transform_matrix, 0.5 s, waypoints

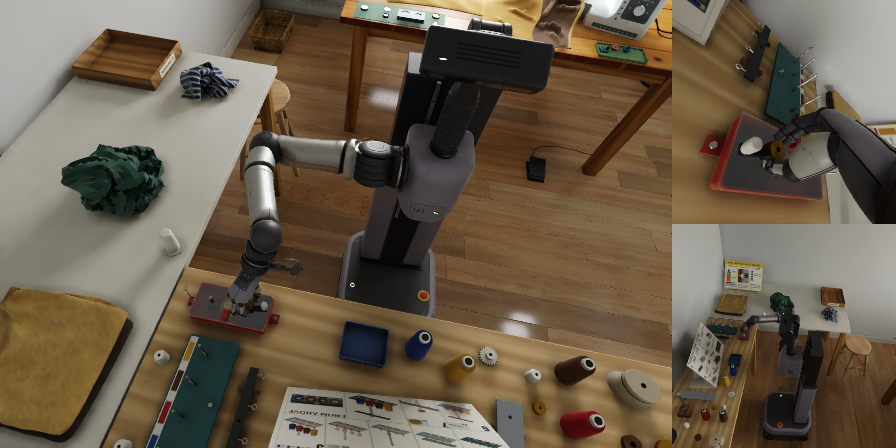R 433 -405 834, -1 0 -100, 88 -48 -1, 23, tips 15 22 104, 20 58 105, 5 58 105, -8 34 52. Base. Camera 761 -202 1728, -55 -3 -83, -14 99 6
matrix: 0.476 0.879 -0.012 0.433 0.879 -0.476 0.002 -0.405 -0.003 -0.011 -1.000 0.834; gripper: 0.023; thumb: 0.015 0.022 0.104; index: 0.020 0.058 0.105; middle: 0.005 0.058 0.105; ring: -0.008 0.034 0.052
base: 0.000 0.000 0.000

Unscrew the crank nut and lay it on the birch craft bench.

matrix: 0.656 0.754 -0.003 0.436 0.754 -0.656 0.003 -0.405 0.000 -0.004 -1.000 0.835; gripper: 0.005; thumb: 0.014 0.032 0.102; index: 0.019 0.053 0.105; middle: 0.005 0.053 0.104; ring: -0.008 0.034 0.054
